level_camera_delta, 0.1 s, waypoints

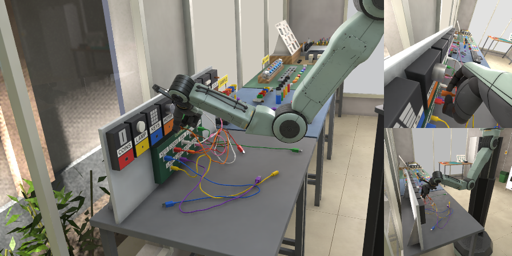R -86 492 1249, -36 91 22, 53 1 85, 1, tips 19 40 129, 25 66 131, 8 54 75, -14 52 67. Base. Camera 1550, -3 36 93, 100 8 0

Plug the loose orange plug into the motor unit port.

R493500504501506503499t501510496i502489493m500499500r500500500 B500500500
